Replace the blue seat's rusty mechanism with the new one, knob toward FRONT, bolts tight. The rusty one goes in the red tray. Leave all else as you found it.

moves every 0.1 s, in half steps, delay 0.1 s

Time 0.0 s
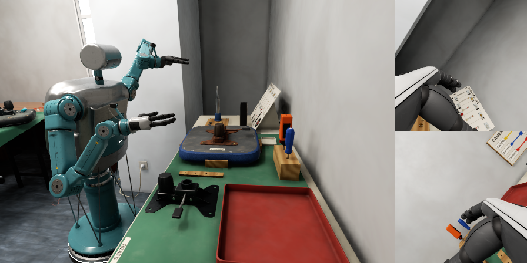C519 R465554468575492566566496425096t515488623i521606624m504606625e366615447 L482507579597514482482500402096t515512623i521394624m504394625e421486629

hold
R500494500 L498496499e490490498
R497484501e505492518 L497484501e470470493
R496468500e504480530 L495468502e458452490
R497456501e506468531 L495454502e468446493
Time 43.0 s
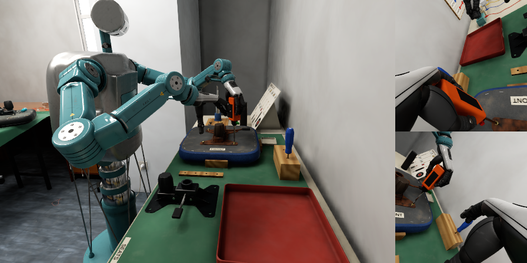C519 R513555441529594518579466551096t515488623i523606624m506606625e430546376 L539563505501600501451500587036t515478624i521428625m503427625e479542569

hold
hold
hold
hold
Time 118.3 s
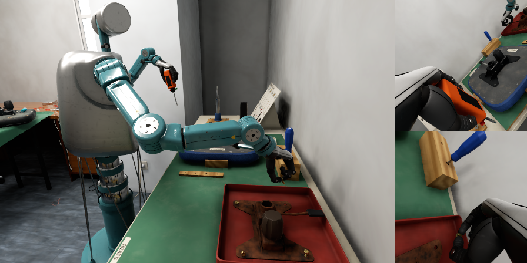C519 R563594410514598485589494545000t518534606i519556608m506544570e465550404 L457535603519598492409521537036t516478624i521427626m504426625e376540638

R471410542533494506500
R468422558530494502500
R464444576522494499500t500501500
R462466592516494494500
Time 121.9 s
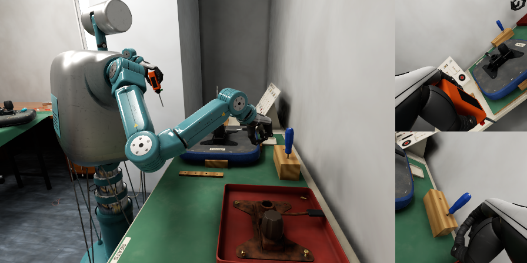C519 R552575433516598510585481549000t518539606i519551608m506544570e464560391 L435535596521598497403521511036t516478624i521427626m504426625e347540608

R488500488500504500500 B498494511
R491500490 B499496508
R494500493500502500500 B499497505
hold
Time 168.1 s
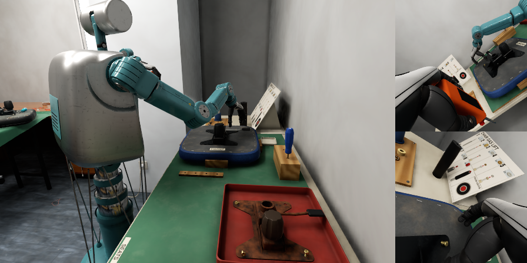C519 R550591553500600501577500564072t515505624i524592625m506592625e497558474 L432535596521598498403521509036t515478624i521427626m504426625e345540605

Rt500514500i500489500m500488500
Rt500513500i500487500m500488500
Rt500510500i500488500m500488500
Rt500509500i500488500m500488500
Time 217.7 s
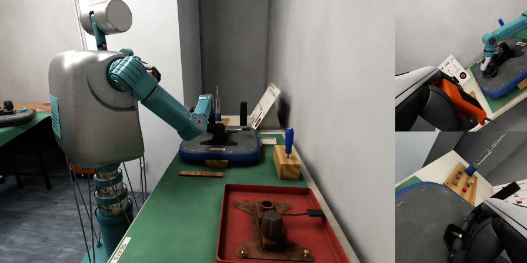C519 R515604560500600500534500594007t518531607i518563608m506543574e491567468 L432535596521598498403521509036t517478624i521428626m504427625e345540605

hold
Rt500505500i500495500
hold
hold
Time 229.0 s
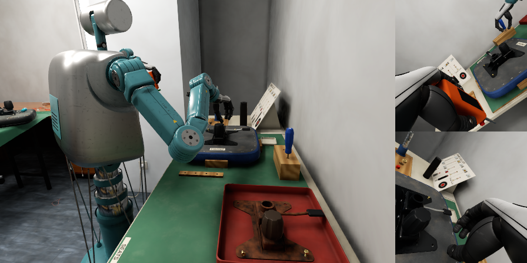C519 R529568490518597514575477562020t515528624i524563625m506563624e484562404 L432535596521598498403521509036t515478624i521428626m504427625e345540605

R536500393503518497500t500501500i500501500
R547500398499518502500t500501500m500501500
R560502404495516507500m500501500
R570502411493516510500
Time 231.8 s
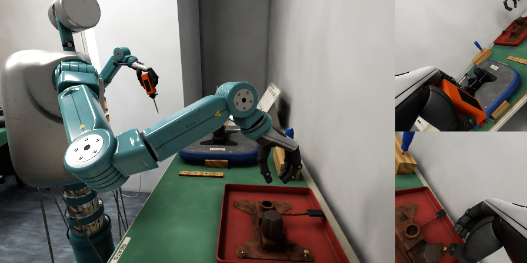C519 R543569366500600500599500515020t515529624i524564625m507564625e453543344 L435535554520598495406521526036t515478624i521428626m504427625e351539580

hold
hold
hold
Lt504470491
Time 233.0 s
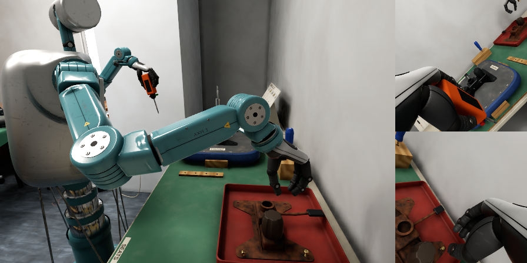C519 R551578362499600499599501515020t515529624i524564625m507564625e458542347 L436535555520598494406521526036t516478624i521428626m504427625e351539580

R549578467
R537580475
R524576484
R515566491
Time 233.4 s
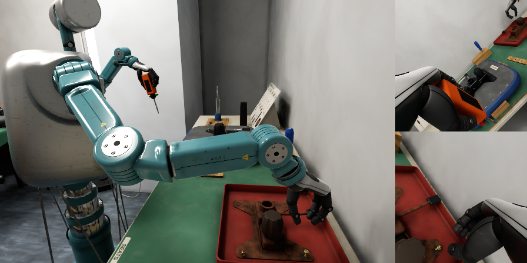C519 R559594357500600500599500514020t515529624i524564625m507564625e464546353 L436535555520598494406521526036t516478624i521428626m504427625e351539580

R510550493
R504528495
hold
R500500500
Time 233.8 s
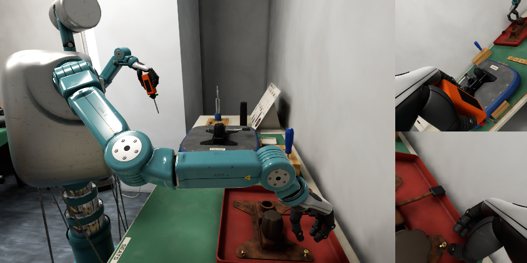C519 R560601356500600500599500514020t515529624i524564625m507564625e465548356 L436535555520598494406521526036t516478624i521428626m504427625e351539580

hold
R500502500500498500500
R500516500500492500500
R502530501502488501500
R501536503502488501500
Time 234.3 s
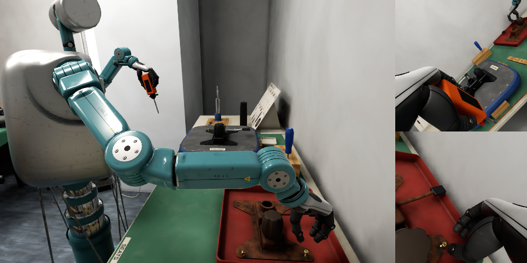C519 R560603356500600500598500518020t515529624i524564625m507564625e467549358 L436535555520598494406521526036t516478624i521428626m504427625e351539580

R502532501500492500500
R500526500
R500522500500498500500
R500518500
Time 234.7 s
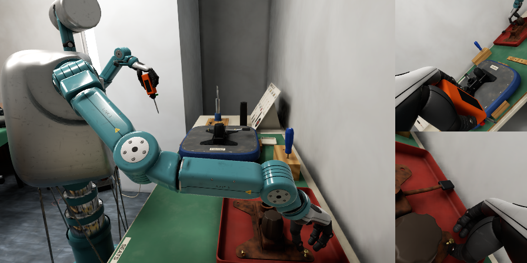C519 R560610356500600500597500523020t515529624i524564625m507564625e469551361 L436535555520598494406521526036t516478624i521428626m504427625e351539580

R500514500
hold
R500504500
hold
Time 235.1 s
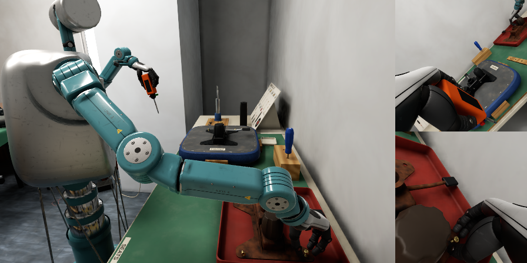C519 R560612356500600500597500523020t515529624i524564625m507564625e469551362 L436535555520598494406521526036t516478624i521428626m504427625e351539580

hold
Rt500501500i500499500m500497500
Rt500504500i500497500m500495500
Rm500495500
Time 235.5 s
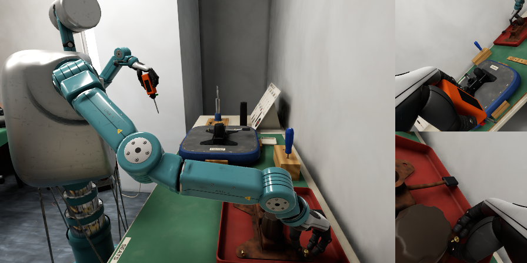C519 R561612356500600500597500523016t515531624i524563625m507561625e469551362 L436535555520598494406521526036t516478624i521428626m504427625e351539580

Ri500497500m500495500
Rt500503500i500497500m500495500
Rt500503500i500497500m500495500
Ri500496501m500495500
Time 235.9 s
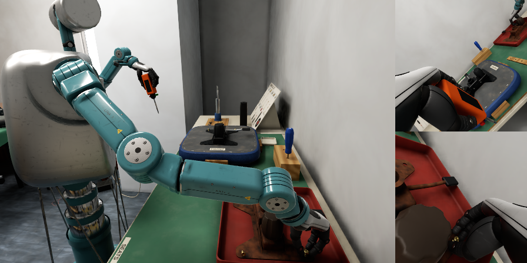C519 R561612356500600500597500523008t516534624i524560625m507556625e469551362 L436535555520598494406521526036t516478624i521428626m504427625e351539580

Rt500503501m500495500
Rt500503500i500495500m500499500
Rt499500500i500493499
Rt500503499i500497499m500498499
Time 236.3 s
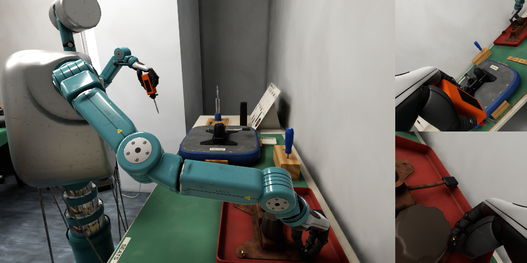C519 R561612356500600500597500523004t515535625i524555626m507553626e469551362 L436535555520598494406521526036t516478624i521428626m504427625e351539580

Rt501508498i499497499m500496499
Rt501507498i499500499
Ri499498499m500498499
Rt501504499i499496499
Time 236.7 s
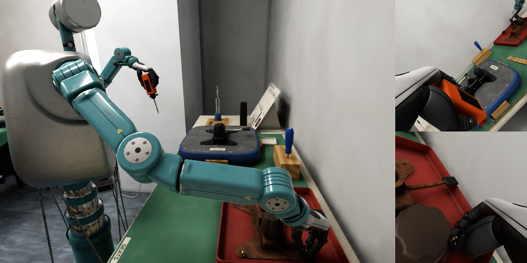C519 R561612356500600500597500523001t515538624i524557626m507550625e469551362 L436535555520598494406521526036t516478624i521428626m504427625e351539580

hold
hold
R500490500
R500480500i499496498
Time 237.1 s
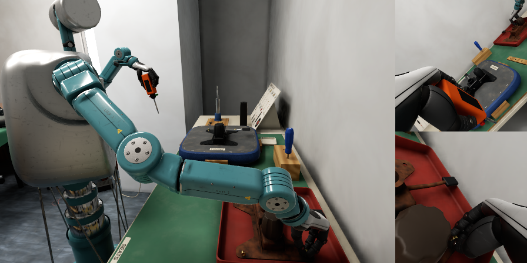C519 R561611356500600500597500523001t515537624i524556626m507550624e469551362 L436535555520598494406521526036t516478624i521428626m504427625e351539580

R499470497t501505498
R498464499
R497452503
R494442508501498498500
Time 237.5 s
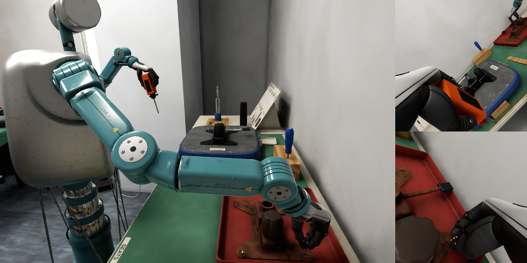C519 R560602357500600500597500523001t515537624i524556626m507550624e467549358 L436535555520598494406521526036t516478624i521428626m504427625e351539580

R484426517501496492500i498495498
R474416530502494490500t502505499
R468416547503494488500
R469424561505492489500t502506499i499495499
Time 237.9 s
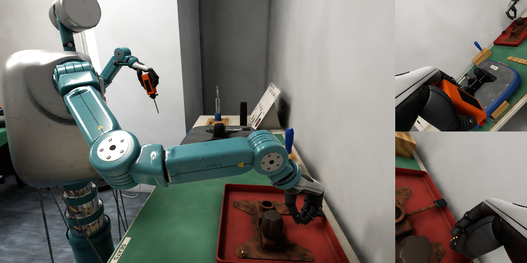C519 R555586365508600502596492527001t516537624i524556625m507550624e459546349 L436535555520598494406521526036t516478624i521428626m504427625e351539580

R473448580505492489500m500500501
R480470594504494491500
R485488605503496493500
R488494606504496495500
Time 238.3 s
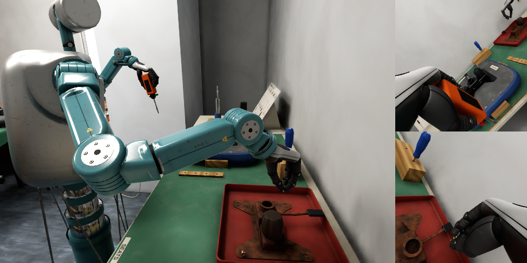C519 R551580385514599504594485531001t516538624i524556626m507550625e455548348 L436535555520598494406521526036t516478624i521428626m504427625e351539580

R490498607504494495500
R490498607503494493500
R487498608503494493500
R487496608503494493500
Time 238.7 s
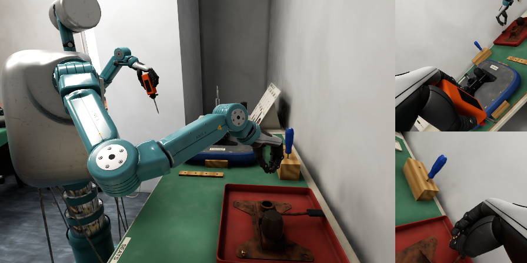C519 R549579405518598506592481533001t516538624i524556626m507550625e459553354 L436535555520598494406521526036t516478624i521428626m504427625e351539580

R488498606502496495500
R488498606504496495500
R488498606505494493500
R488498606503494493500
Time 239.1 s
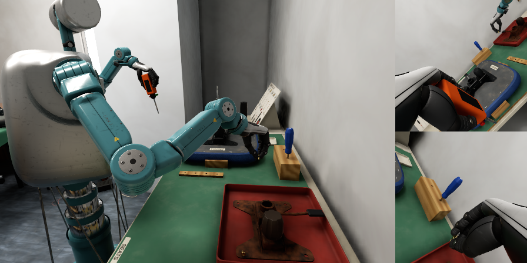C519 R547579427522597509590476536000t516538624i524556626m507550625e464560366 L436535555520598494406521526036t516478624i521428626m504427625e351539580

R488498606503494493500
R487496608503494493500
R487498608502494495500
R488500606502494496500
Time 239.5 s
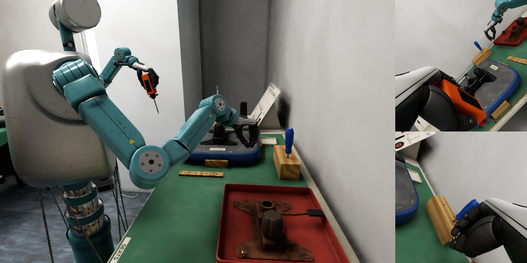C519 R544578450526596512587472539000t516538624i524556626m507550625e468566381 L436535555520598494406521526036t516478624i521428626m504427625e351539580

R491502605499494502500
R493504606497492507500
R494508609493488512500
R495512609491486516500
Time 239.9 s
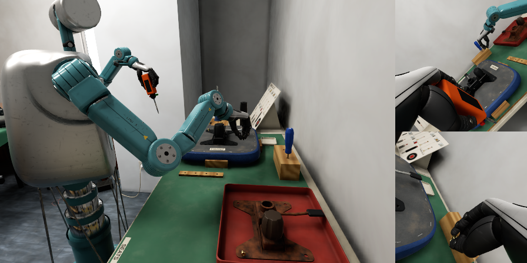C519 R542580476519598510586479547000t516538624i524557626m507550625e474566400 L436535555520598494406521526036t516478624i521428626m504427625e351539580

R496514608489488519500
R499518602489488519500
R501528586491490516500
R503536567494492515500
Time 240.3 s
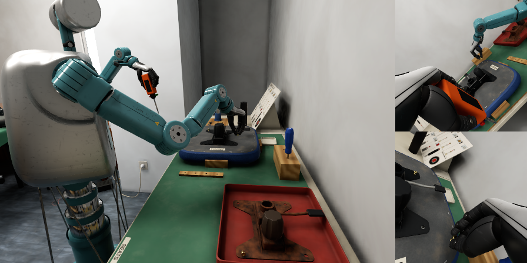C519 R541583494507600504584492554000t516538624i524557626m507550625e478558421 L436535555520598494406521526036t516478624i521428626m504427625e351539580

R505538548495494511500
R505534533494496508500
R504520517t500505499i499494498
R502506505
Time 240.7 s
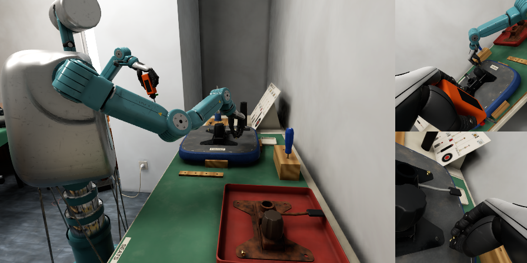C519 R542590502500600500582500557000t516538624i524556626m507550625e479553431 L436535555520598494406521526036t516478624i521428626m504427625e351539580

hold
hold
R496512505
R492522514
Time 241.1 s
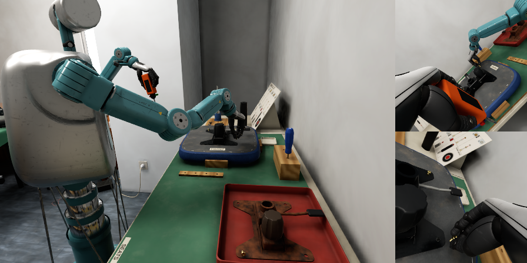C519 R542591502500600500583500556000t515538625i525556626m507550625e478554431 L436535555520598494406521526036t516478624i521428626m504427625e351539580

R489526515502500501500
R493522512
R496518505
R499514502
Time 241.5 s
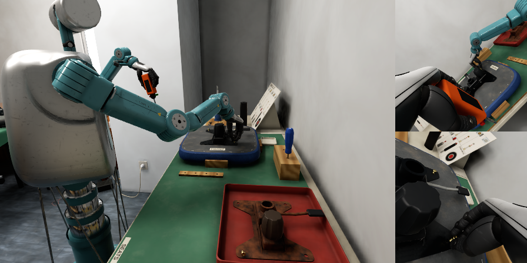C519 R540596504500600501583500556000t515538625i525556626m507550625e477555432 L436535555520598494406521526036t516478624i521428626m504427625e351539580

R500512500
R500510500
hold
Rt502505498
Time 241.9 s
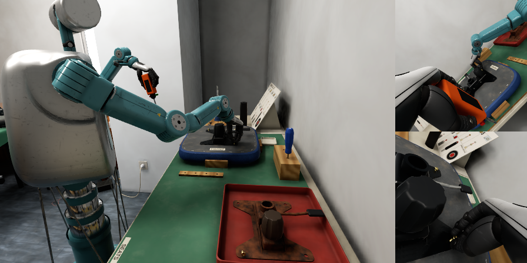C519 R540598504500600501583500556000t515538625i525556626m507550625e476555432 L436535555520598494406521526036t516478624i521428626m504427625e351539580

hold
hold
R499504502
R499506502497500501500
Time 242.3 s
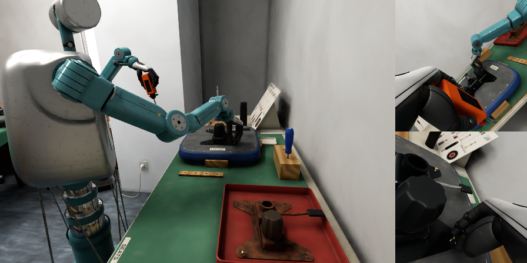C519 R540598505500600501583499556000t516538624i525556626m507550625e476555433 L436535555520598494406521526036t516478624i521428626m504427625e351539580

R499506502
hold
hold
hold
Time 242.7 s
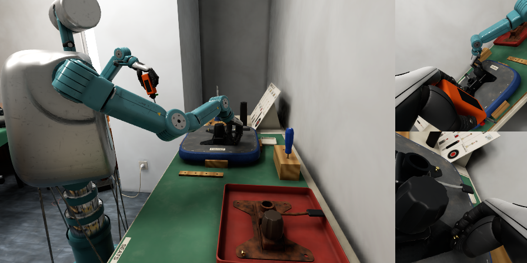C519 R540598505500600500583500556000t516538624i525556626m507550625e476555433 L436535555520598494406521526036t516478624i521428626m504427625e351539580

R498500499
R498498499
R501498498
hold
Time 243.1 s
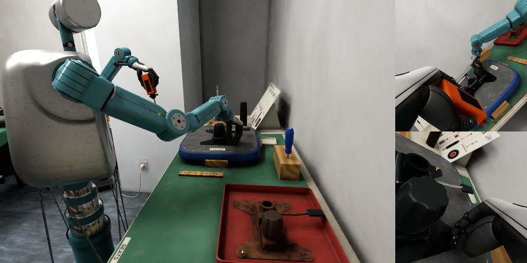C519 R540598505500600499583501556000t516538624i525556626m507550625e476555433 L436535555520598494406521526036t516478624i521428626m504427625e351539580

R501500498
R501502498
R501504498
Rt501503499i498496498m500501500
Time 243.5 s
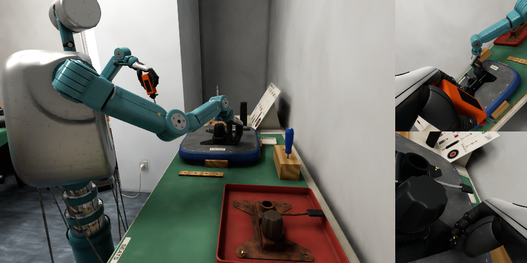C519 R540598505500600500583500556000t516538624i525556626m507550625e476555433 L436535555520598494406521526036t516478624i521428626m504427625e351539580

R500504500
Ri499495498
Rt501505499
Ri499494498
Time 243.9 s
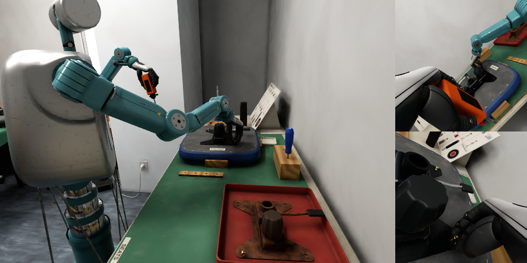C519 R540598505500600500583500556001t516537624i524556626m507550625e476555433 L436535555520598494406521526036t516478624i521428626m504427625e351539580

hold
R500500500
R500496500
R499496502
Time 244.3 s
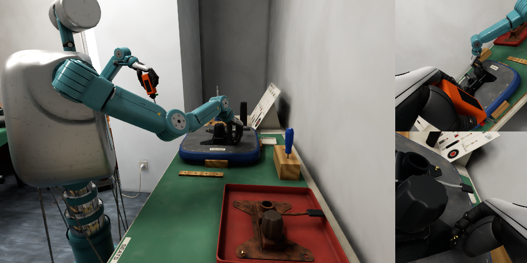C519 R540598505500600499583501556001t516537624i524556625m507550625e476555433 L436535555520598494406521526036t516478624i521428626m504427625e351539580

R498498504
R497500503
R499502502
R500504500
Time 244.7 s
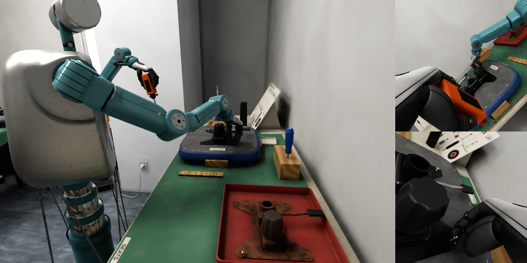C519 R540598505500600499583501556001t516537624i524556625m507550625e476555434 L436535555520598494406521526036t516478624i521428626m504427625e351539580

R500502500
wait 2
R500502500
R500504500
R501504498
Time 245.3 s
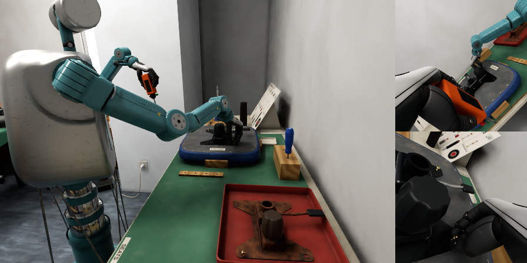C519 R540599505500600500583501556001t515537624i524556625m507550625e476555434 L436535555520598494406521526036t516478624i521428626m504427625e351539580

R502502496
R502502496501502498500
R501504498
R501504498500500500500
